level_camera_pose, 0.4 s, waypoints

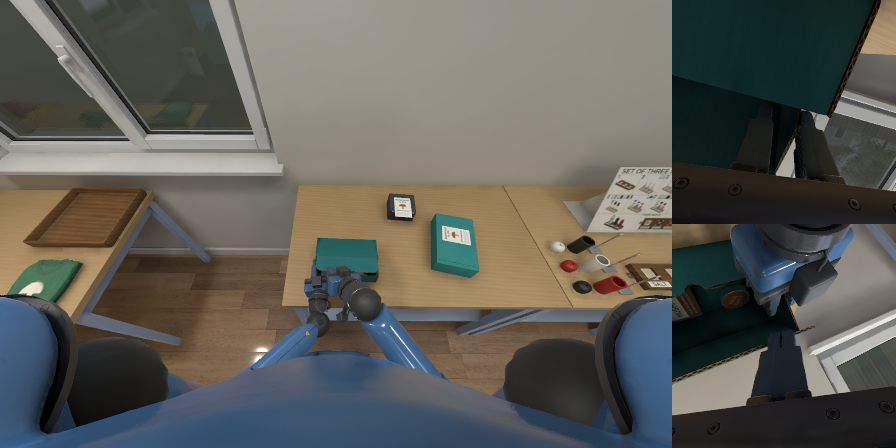R -18 695 294, -40 65 65, -92 -31 -26, 0. L -63 786 366, -3 13 99, -99 12 -5, 24. Base. Head 0 55. Camera 889, 0 82 57, 100 0 0
R495674324460565565408469474000 L484696342497513599401512495024 B500500500 E500500

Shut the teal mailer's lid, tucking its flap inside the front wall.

R496674324460565565408469474005 L476691335505525597400507503022
